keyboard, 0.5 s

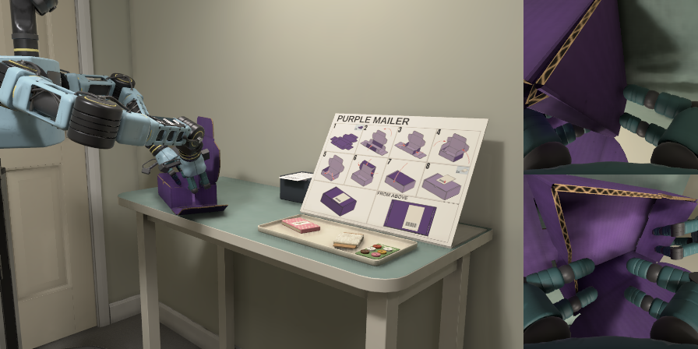R -201 261 1361, -4 72 69, -45 -63 63, 30, tips 19 -23 109, 19 23 109, -19 23 109, -19 -23 109. L -248 296 1508, 61 78 -15, -16 30 94, 26, tips 18 20 108, 19 -22 108, -19 -18 107, -19 18 107. Base. Camera 1126, 0 17 98, 100 0 0

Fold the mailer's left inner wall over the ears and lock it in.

R> z2 L> d1 f6 s1 k1 e2 l2 x15 thumb 0 -5 -1 index 0 6 -3 middle 0 6 -2 ring 0 -7 -2
